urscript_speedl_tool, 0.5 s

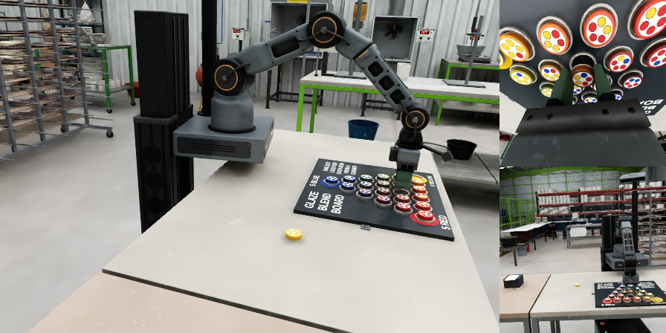R 461 410 1031, 0 100 0, -31 0 -95, 36. Base. Camera 464, 1 35 94, 100 -4 0

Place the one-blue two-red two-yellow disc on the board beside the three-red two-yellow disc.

speedl(in_tool([0.005, 0.002, 0.033, 0.00, 0.00, 0.00]), a=5)
rq_move(184)
set_base([0.000, 0.000, 0.000])
